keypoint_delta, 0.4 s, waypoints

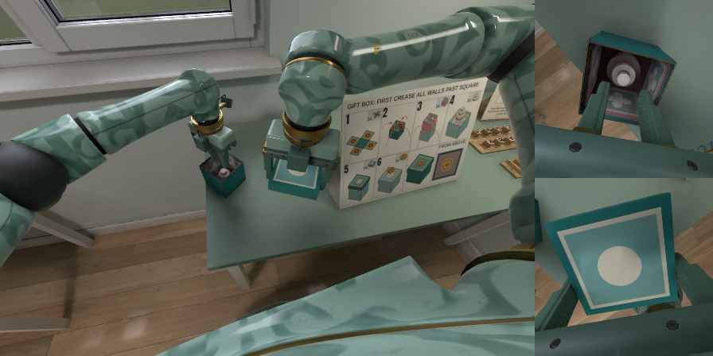R 57 333 239, 0 100 0, 97 0 -26, 98. L -134 433 372, 1 100 1, 81 0 -59, 32. Base. Head -18 54. Camera 1339, 0 81 58, 100 0 0

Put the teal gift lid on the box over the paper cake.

R427531548509499514490500488 L454470478541499472458500522 B500500500
